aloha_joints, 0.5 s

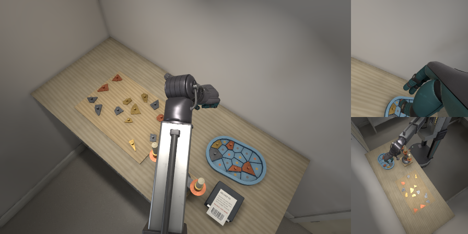R joints -43 106 217 -28 -81 48, 652 461 331, 1 1 -100, 99 -12 0, 20, tips 15 30 122, 23 64 123, 7 65 123, -9 31 79, -18 32 70. Torso joints 695. Base. Camera 307 217 971, 32 37 -87, 76 -65 1
[-0.750, 1.856, 0.217, -0.484, -1.417, 0.845, 0.21, 0.015, 0.030, 0.122, 0.023, 0.064, 0.123, 0.007, 0.065, 0.123, -0.009, 0.031, 0.079, -0.018, 0.032, 0.070, 0.695, 0.000, 0.000, 0.000]

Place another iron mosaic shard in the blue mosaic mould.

[-0.962, 1.837, 0.244, -0.638, -1.671, 1.280, 0.21, 0.015, 0.030, 0.122, 0.023, 0.065, 0.123, 0.007, 0.066, 0.122, -0.009, 0.031, 0.078, -0.018, 0.033, 0.071, 0.695, 0.000, 0.000, 0.000]
